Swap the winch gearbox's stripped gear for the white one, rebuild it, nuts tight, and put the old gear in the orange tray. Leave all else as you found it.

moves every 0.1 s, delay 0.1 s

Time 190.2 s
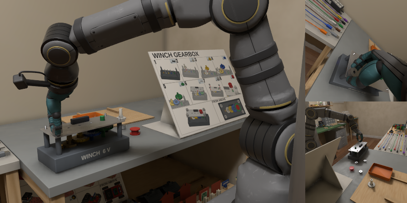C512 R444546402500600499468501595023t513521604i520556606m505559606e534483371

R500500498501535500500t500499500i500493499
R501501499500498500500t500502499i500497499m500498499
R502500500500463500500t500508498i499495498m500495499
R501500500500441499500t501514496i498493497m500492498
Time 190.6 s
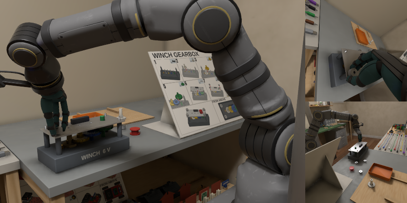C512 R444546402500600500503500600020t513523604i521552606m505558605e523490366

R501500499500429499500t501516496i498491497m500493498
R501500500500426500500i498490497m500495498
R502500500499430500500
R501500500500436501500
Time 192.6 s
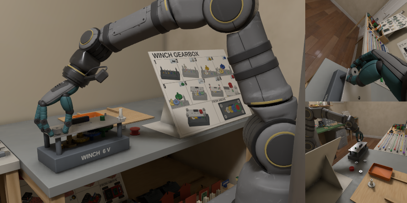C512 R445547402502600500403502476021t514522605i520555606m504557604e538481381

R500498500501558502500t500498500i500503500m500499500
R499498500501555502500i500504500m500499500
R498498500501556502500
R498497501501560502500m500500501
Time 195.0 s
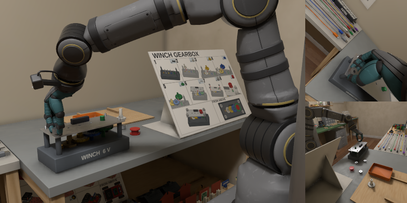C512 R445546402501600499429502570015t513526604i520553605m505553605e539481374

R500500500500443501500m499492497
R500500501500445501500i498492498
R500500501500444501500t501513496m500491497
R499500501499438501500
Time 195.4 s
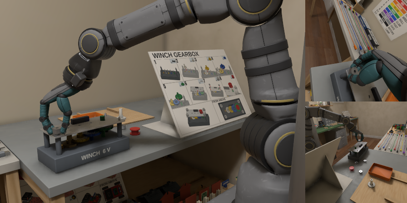C512 R445546402502600500401502515015t513527604i520554605m504554605e544480379

R499499501499431501500
R499499500498426501500
R499499500498426502500e448525523
R500500500497436501500
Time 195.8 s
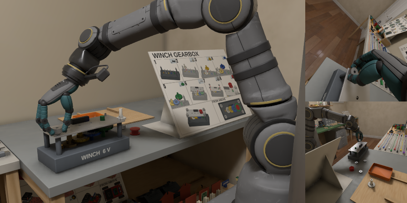C512 R445546402501600502423502437015t513526604i520553605m504553605e531485385

R500500500498455501500t500511497i500495499m500495498
R500500500498494500500t500503499i500499499m500499499
R500500500499532500500t499500500i500501500m500501500
R500500500499559500500t500499500i499502500m500502500
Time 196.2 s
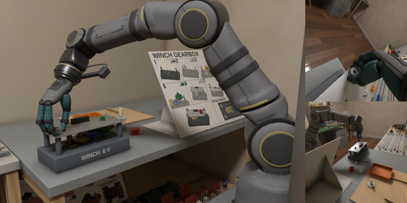C512 R444546402500600501445501417016t513524605i520553605m504553605e523489388

R501499500500570500500t500499499i500503500m500503500
R501499501500569500500t501499499i500503500m500503500
R501499500500565501500t501497500i500504500m500504500
R501499501500560502500t500497500
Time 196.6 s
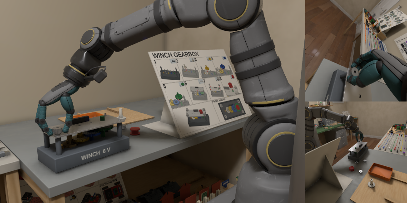C512 R445547402502600501403502474021t513523604i520557605m504556605e537482382

R500498500500557502500
R499498500500555502500t500499500m501501500
R498498500501558501500
R498498501501563501500
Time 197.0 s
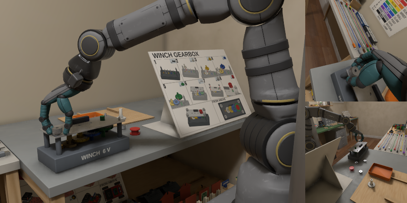C512 R445547402502600499410502543026t513520604i520559605m505559605e544480378

R498497502502568501500
R498498503502573501500e458516472
R499498503503576501500t500504500i500496500m500496500
R500498502503577500500
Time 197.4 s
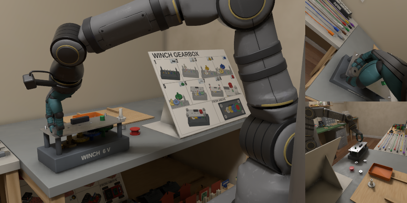C512 R445547402501600498455502589026t513520604i520559605m505559605e537482373

R500498500502558500500t500504500i500496500m500496500
R501499500502525500500t500504500i500496500m500496500
R501500500501487500500t500498500i500496500m500496500
R501500501500456500500t500499500i500499500m501500500
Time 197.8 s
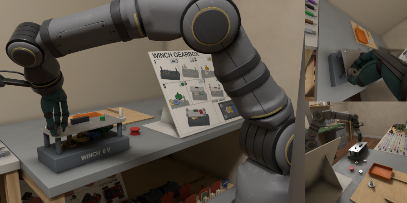C512 R444546402500600500505500600018t513523604i520554605m505554605e524489366

R501500500500437499500t500506498i500498499m500499499
R501500500500428500500t501513497i499495498m500496498
R501499499500428500500t501516495i499493497m499493497
R501499500500433501500t501514496
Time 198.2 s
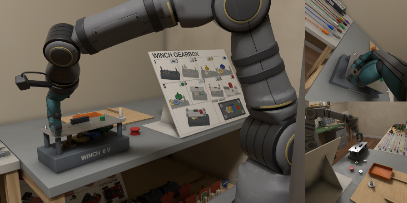C512 R444547402501600499438501578016t513526604i520554605m505554605e538481374

R501499500500438501500i499492498m500493497
R501499501500442501500m500492497
R500499501500445501500t500512496
R500499501500445501500
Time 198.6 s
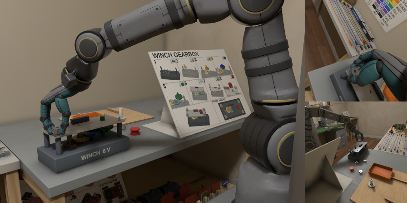C512 R445547402502600500405502531015t513527604i520554605m505554605e544480378

R500499501499439501500
R499499501499432501500
R499498500498426501500
R499498500498425502500e448525523
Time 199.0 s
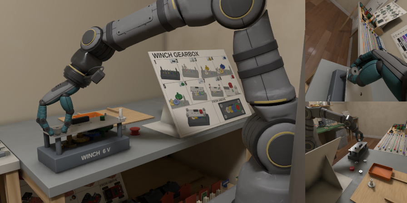C512 R445547402502600502406503465015t513526604i520554605m505554605e539481381

R500499500497434502500
R500499500498452501500t500510497i499494498m500495498
R500499500499490500500t500504499i500498499m500499499
R500499500499529500500t500501500i500501500m500501500
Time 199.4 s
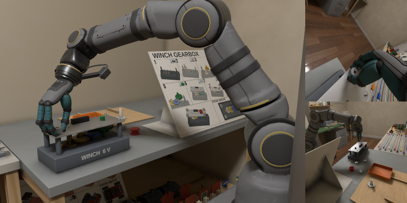C512 R444546402500600501448501414015t513525604i520552605m505553604e524489388

R501499500499557500500t499500500i500502500m500502500
R501499500500570500500t500499499i500503500m500503500
R501499501500570500500t501499499i500503500m500503500
R501499501500566501500t501498500i500503500m500503500
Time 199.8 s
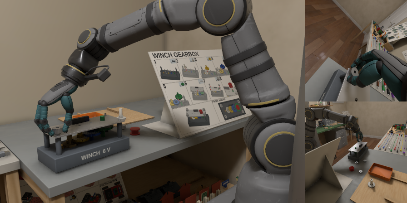C512 R445547402502600501407502464021t513523603i520556605m505556604e536482382

R501498501500561502500
R500498500500557502500i500502500
R499498500500556502500
R498498500501558501500
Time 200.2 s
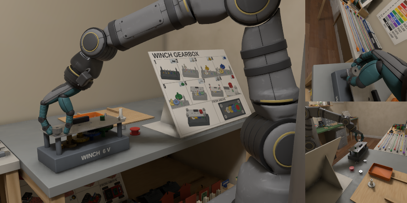C512 R445547402502600499404502527025t513521604i520558605m505558605e544480378

R498497501501562501500
R498497502502567501500e472509477
R499497503503572501500m500500501
R499497502503575501500t500504501i500496501m500501501
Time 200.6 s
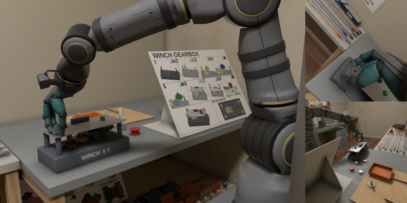C512 R445547402501600498444503583025t513521604i520558605m505558605e537482373

R499497502503577501500i500496500
R500499500502567500500t500504500i500495500
R500500500502545500500t500503500i500494500
R501501500t500501500
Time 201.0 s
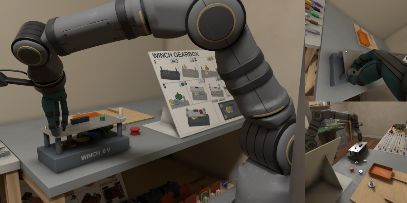C512 R444546402500600499509501600021t513523605i520554605m505559605e524489366

Rt500504499i499499499m500498499
Rt501510497i499496498m500495498
Rt501516495i498493497m500493498
R501499501500499500500t502516495i498492497m500494498
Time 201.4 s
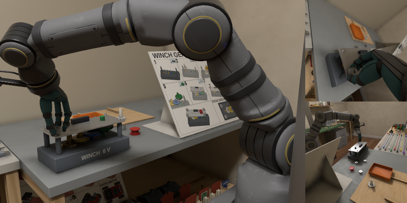C512 R444546402500600500521500598017t513526604i521554605m505556604e519493365

R501499502500490500500i498491497m500495499
R502499502500477500500
R502499502500458500500
R501499502500442500500
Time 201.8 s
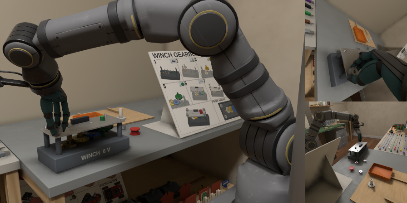C512 R444546402500600500502500600015t514526604i520553605m505554604e524489366

R501499501500431500500
R501499501500426500500
R501500501500429500500
R501500500500434500500
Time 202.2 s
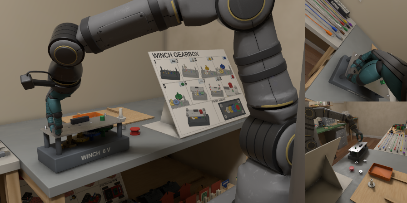C512 R444546402501600499440501580015t514526604i520553605m505554604e536482372

R501499501500440501500
R501499501500443501500t499515495
R501499502500445501500
R500500502500442501500
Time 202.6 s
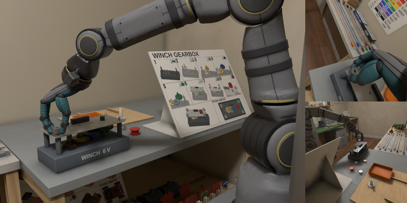C512 R445546402502600500402502518015t512527604i520554605m505555604e543480379

R500499502499435502500
R499499501499429502500
R499499501498425502500
R499499501498429502500e449526523
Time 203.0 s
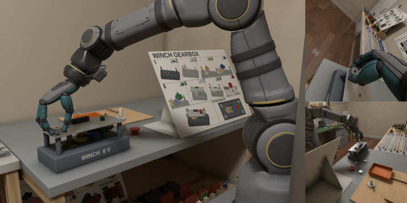C512 R445546402502600501409502458015t512527604i520554605m505555605e537482382

R499499501498439502500
R500500500498465501500t501508498i499495499m500497499
R500500500499505501500t500501500i500499500m499500500
R500499500500541500500t499500500i500501500m500501500
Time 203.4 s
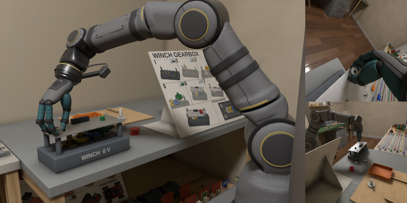C512 R445546402501600500446500416016t513525605i520554605m505555604e523489388

R500499500500564500500t499499500i500502500m500502500
R501499500500570500500t500499499i500503500m500503500
R501499500500568501500t501498499i500503500m500504500
R501499501501563501500t501498500i500503500
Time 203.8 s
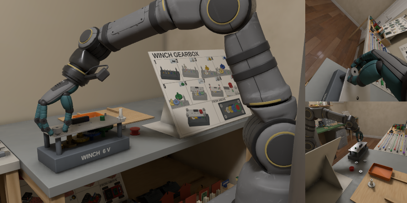C512 R445546402502600500407502462021t511523604i520556605m505557604e534483383

R500499501501559502500t501497500m501500500
R499498500501556502500m500500501
R499498500501556502500t501498500i500501500
R498497500501559502500
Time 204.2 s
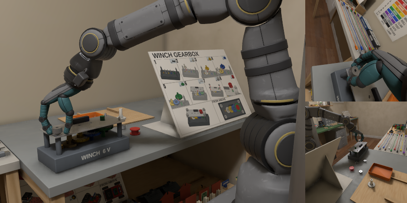C512 R445547402502600499406502533026t512521604i520559605m505559605e544480378

R498497502501564501500
R498497503502569501500e467511475
R499497503503573501500t500501500i500498500m501498500
R499497502503575500500t500504500i500495500m501495500
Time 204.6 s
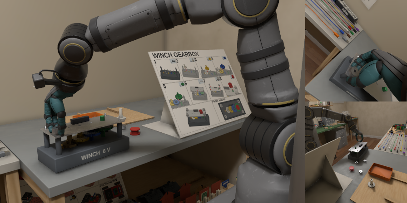C512 R445546402501600498443503582026t513520604i520559605m505559605e539481374

R500498501503574500500i500495500m500495500
R500499500502548500500t500504500i500495500m500494500
R501500499501514500500t500499500i500494500m500494500
R501500500500476500500i500494500m500499500
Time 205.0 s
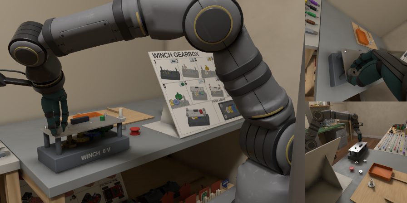C512 R444546402500600500509500600018t513523604i520554606m505554606e523489366

R501500500500449499500t500505499i499498499m500497498
R501500500500433499500t501511497i498496498m499495497
R501499499500426500500t501517495i498493496m499492496
R501499499500428501500i499491497
